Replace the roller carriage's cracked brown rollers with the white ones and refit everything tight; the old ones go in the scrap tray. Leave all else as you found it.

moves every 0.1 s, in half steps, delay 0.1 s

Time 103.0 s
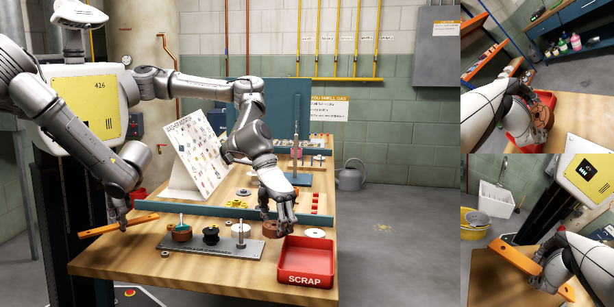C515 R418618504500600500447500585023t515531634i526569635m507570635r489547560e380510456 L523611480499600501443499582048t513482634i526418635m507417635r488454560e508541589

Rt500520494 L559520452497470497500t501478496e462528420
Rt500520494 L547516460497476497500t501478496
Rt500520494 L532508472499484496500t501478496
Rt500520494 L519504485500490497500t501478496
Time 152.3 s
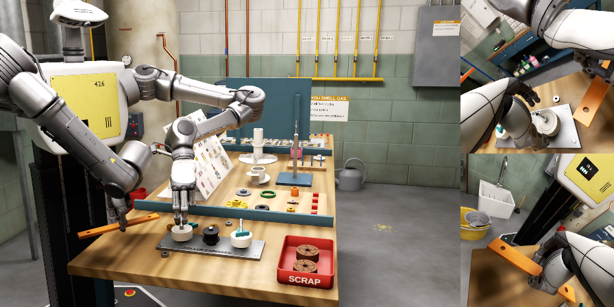C515 R418618503500600500447500585023t515530634i526569635m507569635r489547560e380510456 L459612510500600500486500599066t512490634i525408635m507407635r489457571e511551605

Rt499519494 L508472548500528500500t502490500i500510500m500510500
Rt499519494 L507492557500534500500t501496500i500505500m500505500
Rt499519494 L509506561500538500500t500497500i500505500m500505500
Rt499519494 L509514561501538501500t500501500i500501500m500501500
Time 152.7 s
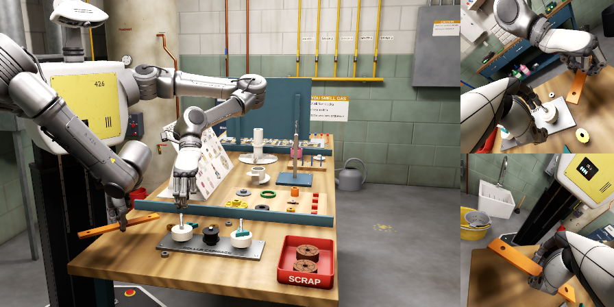C515 R418618504500600500447500585023t515530634i526569635m507569635r489547560e380510456 L461607521500600499508501600048t513481634i525417635m507416635r489457571e513542616

Rt499519494 L507522557501534501500t500495500i500503500m500503500r500500499
Rt499519494 L506530552500532500500t500500501i500501500m500501500r500500501
Rt499519494 L505540540501524499500t500499500r500500501
Rt499519494 L502544523503514500500t500491499i500505499m500505499r500500499
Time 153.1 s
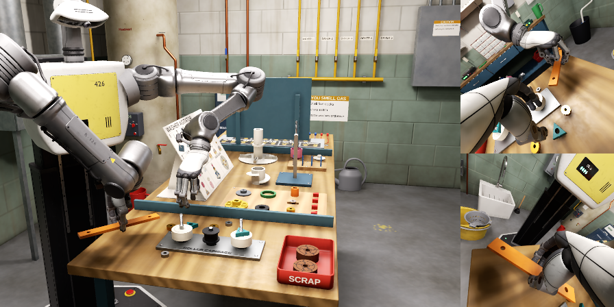C515 R418618504500600500447500585023t515530634i526569635m507569635r489547560e380510456 L463613532500600499532501595044t514479634i525420635m507419635r489457571e513536629

Rt499519494 L498540510501506501500t500499500i501500500m500501500r500499500e500512494
Rt499519494 L497532506i500499500r500500501e499518493
Rt499519494 L499518501r500500501
Rt499519494
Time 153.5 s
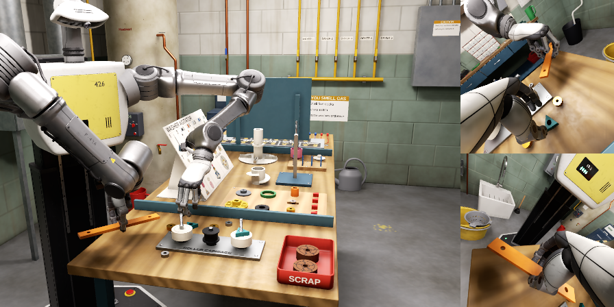C515 R418618503500600500447500585023t515530634i526569635m507569635r489547560e380510456 L463621535500600500536500593041t514478634i526420635m507420635r489456572e512539630

Rt499519494
Rt499519494
Rt499519494
Rt499519494
Rt499519494
Rt499519494
Rt499519494
Rt499519494 L497506500
Rt499519494 L497516500500502500500t500499500
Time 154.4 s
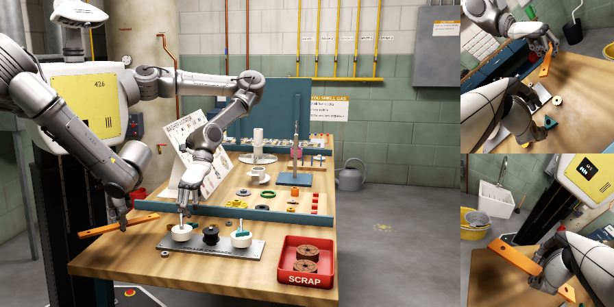C515 R418618504500600500447500585023t515530634i526569635m507569635r489547560e380510456 L463621534500600500536500593042t514479634i525420635m507420635r489456572e512540630

Rt499519494 L497530500t501495500i500503500m500503500
Rt499519494 L497544500t501492500i500507500m500507500
Rt499519494 L497544500t502490500i500510500m500510500
Rt499519494 L497534500500502497500t502490500i500511500m500511500
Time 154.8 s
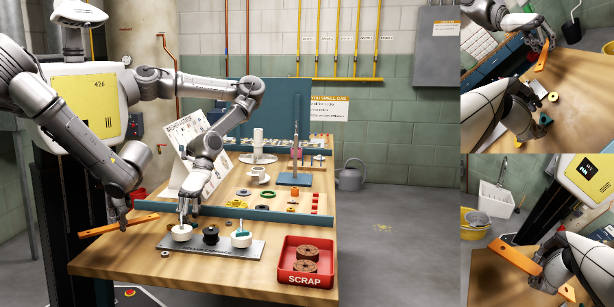C515 R418618504500600500447500585023t515530634i526569635m507569635r489547560e380510456 L463629534499600500537500593031t515473634i525425635m507425635r489456572e512545630

Rt499519494 L496518501t500498500i500501500m500501500
Rt499519494 L497506500500500500500t500494498i500501499m500501499r500500498
Rt499519494i499489496 Lt501490497i499503499m500503499r500500497
Rt499519494 Lt501491498i499505499m500504499r500500497
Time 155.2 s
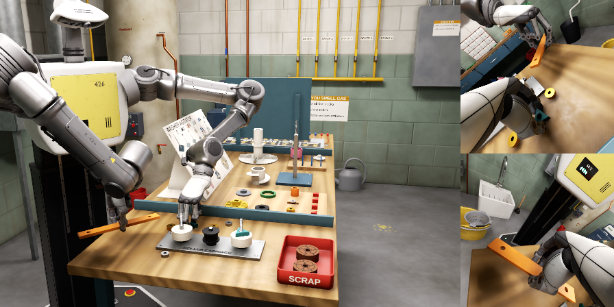C515 R418618504500600500447500585023t515530634i526569635m507569635r489547560e380510456 L463632534500600500538500593021t516467634i526429635m507430635r489456571e512548629

Rt499519495 Lt500491498m500504499r500500497
Rt499520495 Lt501490498i499505499m500505499r500500497
Rt499520494 Lt501490497m500505498r500500497
Rt499520494i498490497 Lt501490497r500500497
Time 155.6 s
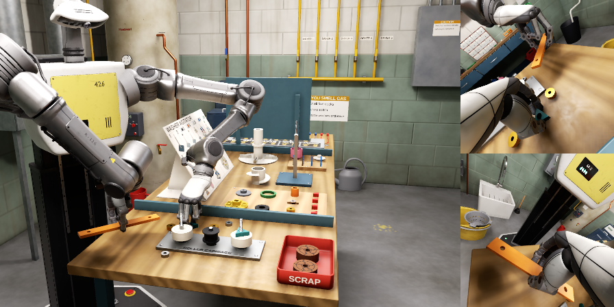C515 R418618504500600500447500585023t515530634i526568635m507569635r489547560e380510456 L463632534500600500538500593019t516466634i525430635m507431635r489456566e511548629

Rt499520494
Rt499520494 Lt501490497r500499497
Rt499520494
Rt499520494 L497500500
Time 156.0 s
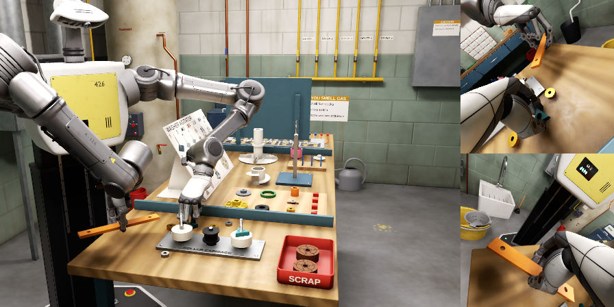C515 R418618504500600500447500585023t515530634i526569635m507569635r489547560e380510456 L463632534500600500538500593019t516466634i525430635m507431635r489456563e511548629

Rt499520494 Lt501490498r500499498
Rt499520494 Lt501490498i499505499
Rt499520494 L499500501t501490498r500499499
Rt499520494 Lt501490497r500499499
Rt499520494 L499498501
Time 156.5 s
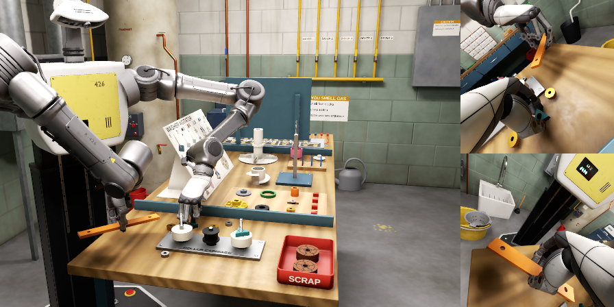C515 R418618504500600500447500585023t515530634i526569635m507569635r489547560e380510456 L463632534500600500538500593019t516466634i525430635m507431635r489454561e511548629

Rt499520494 L497490500
Rt499520494 L497476500
Rt499520494 L497458497
Rt499520494 L496444493499502499500
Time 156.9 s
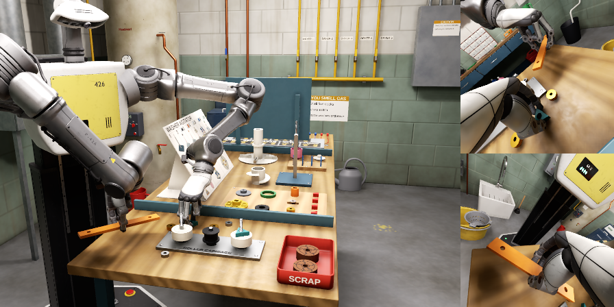C515 R418618504499600500447500585023t515530634i526569635m507569635r489547560e380510456 L463629534500600500538500593019t516466634i525430635m507431635r489454560e512547629

Rt499520494 L495436486500506500500
Rt499520494 L493434476500510500500
Rt499520494e501504499 L491434459500516500500e505422442
Rt499520494 L488438442501522499500e502416418
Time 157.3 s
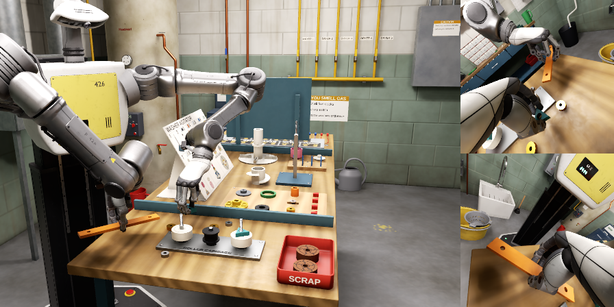C515 R418618504499600500447500585023t515530634i526569635m507569635r489547560e380510456 L462616530500600500542500591019t516466634i525430635m507431635r489454560e513537626

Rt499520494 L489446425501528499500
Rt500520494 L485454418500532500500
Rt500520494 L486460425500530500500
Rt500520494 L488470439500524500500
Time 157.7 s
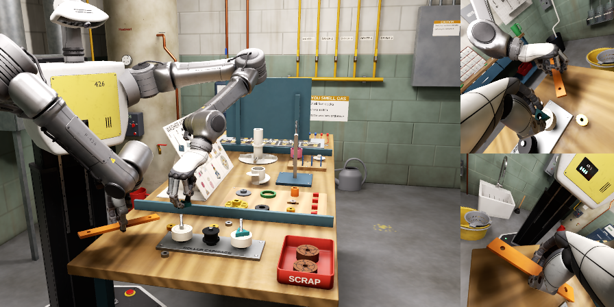C515 R418618503499600500447500585023t515530634i526569635m507569635r489547560e380510456 L460606514500600500560500580019t516466634i525430635m507431635r489454560e512519608

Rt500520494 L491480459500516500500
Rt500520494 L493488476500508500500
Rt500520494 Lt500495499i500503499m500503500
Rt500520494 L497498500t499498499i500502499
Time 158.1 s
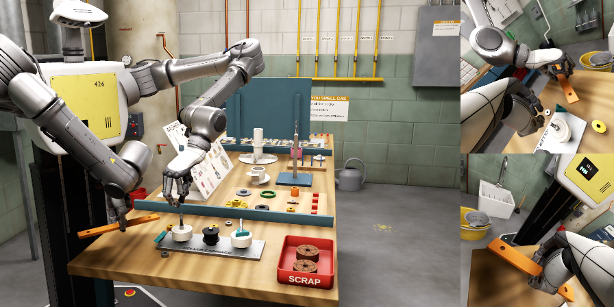C515 R418618503500600500447500585023t515530634i526569635m507569635r489547560e380510456 L459602506500600500568500573005t518457631i525435634m507435633r489454560e508511595

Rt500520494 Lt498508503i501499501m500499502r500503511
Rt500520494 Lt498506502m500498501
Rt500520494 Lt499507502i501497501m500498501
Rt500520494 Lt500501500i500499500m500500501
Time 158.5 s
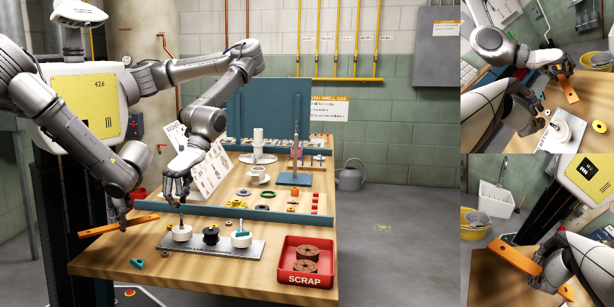C515 R418618504500600500447500585023t515530634i526569635m507569635r489547560e380510456 L459602506500600500568500573011t517462633i525434635m507435635r489457570e508511595

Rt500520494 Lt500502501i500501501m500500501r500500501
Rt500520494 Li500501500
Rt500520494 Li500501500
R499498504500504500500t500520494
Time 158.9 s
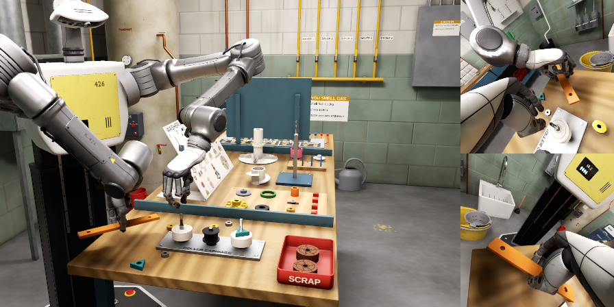C515 R418618503500600500447500585023t515530634i526569635m507569635r489547560e380510456 L459602506500600500568500573013t516464634i526434635m507435636r489457571e508511595

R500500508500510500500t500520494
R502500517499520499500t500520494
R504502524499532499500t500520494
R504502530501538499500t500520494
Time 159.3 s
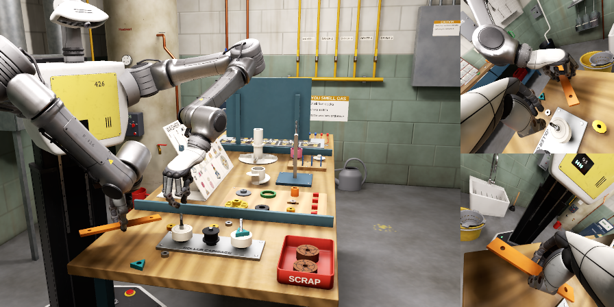C515 R419618506500600499456500590023t515530634i526569635m507569635r489547560e379510456 L459602506500600500568500573014t516464634i526434635m507435636r489457571e508511595

R504504530501540499500t500521494
R506502530501540499500t500521494 L494500497500502500500t499503500i500497500m500497500
R505502531500540500500t500521494 L490502493500506500500t499507500i500494500m500493500
R505504531500540500500t500520494 L482508484500514500500t498509500i500491500m500490500
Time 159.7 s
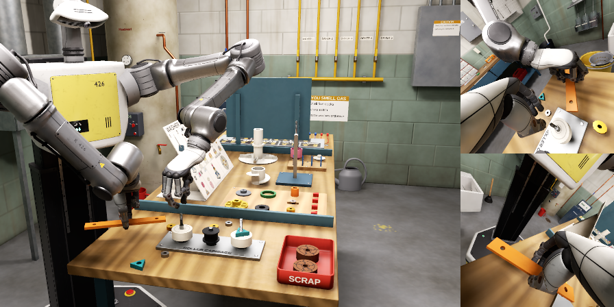C515 R420619512500600500484500599023t515530634i526569635m507569635r489547560e376511454 L459603506500600500569500572017t516466634i526433635m507433636r489457571e508511595

R505504531501540499500t500520494 L472512471500524500500t498511500i500489500m500489500
R505504531501540499500t500520494 L463516458500532500500t499508500i500491500m500492500
R504502530500540497500t500520494 L457520452500536500500i500495500
R504502530500540497500t500520494 L456520451499538499500e476552426
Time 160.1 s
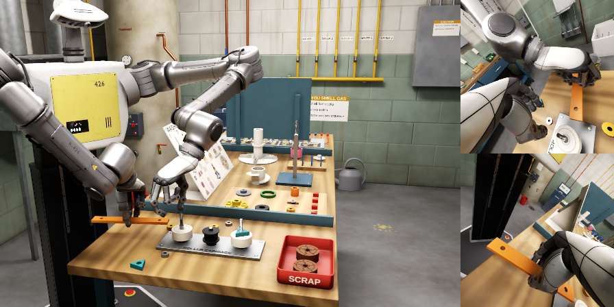C515 R422621518499600500513500599023t515530634i526569635m507569635r489547560e375512453 L453606499500600500581500558040t514477634i526421635m507421636r489457571e507517586

R505502531501540499500t500520494 L457520452499538499500e472554427
R505502531500540500500t500520494 L456520451500538500500e465552426
R506502533500540500500t500520494 L456522454500538500500
R506502533500540497500t500520494 L456520454500538500500
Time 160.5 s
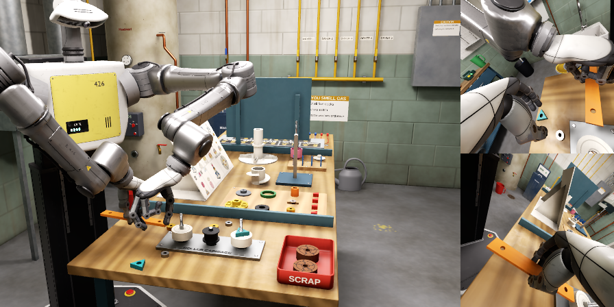C515 R423622524499600500541501591023t515530634i526569635m507569635r489547560e375512453 L444610488500600500594500534042t514478634i526420635m507420636r489457571e501527571

R505504531501540499500t500520494 L458520454500536500500
R505504531500540500500t500520494 L465522461499530499500
R505504531499540499500t500520494 L475530474499522499500
R506502533499540499500t500520494 L486532486499512499500
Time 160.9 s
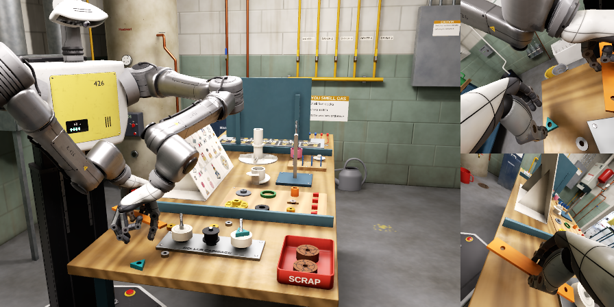C515 R425623530499600500566500575023t515530634i526569635m507569635r489547560e379513455 L436616479500600501600500510042t514478634i526420635m507420636r489457571e491537557

R506502533500540500500t501520494 L496528496
R506502530500534500500t501521494 L500518503
R504502524500526497500t501521494
R501500516500516497500t501520494
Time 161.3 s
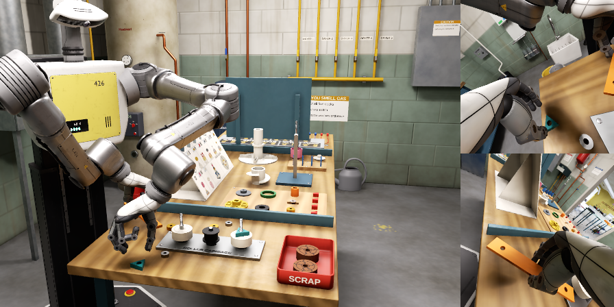C515 R426624536499600500584501555023t515530634i526569635m507569635r489547560e385517458 L435621478500600500600500506042t514478634i526420635m507420636r489457571e488542554

Rt501520494 L499498501
R500498503t501520494
Rt501521494
Rt501521494
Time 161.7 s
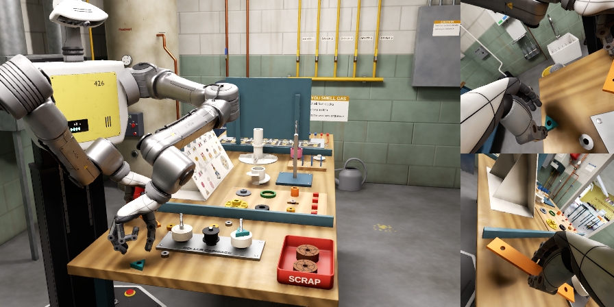C515 R427624537500600500586500551023t515530634i526569635m507569635r489547560e386520458 L435621478500600500600500506042t514478634i526420635m507420636r489457571e488542554

Rt501521494
Rt501520494
Rt501520494
Rt501521494
Rt501521494
Rt501521494
Rt501521494 L500498503
Rt501521494
Rt501521494
Rt501521494
Rt501521493
Rt501521493
Rt501521494 L500508503500502500500e494504494
Rt501520494 L501520504500504500500t501496500i500502500m500502500
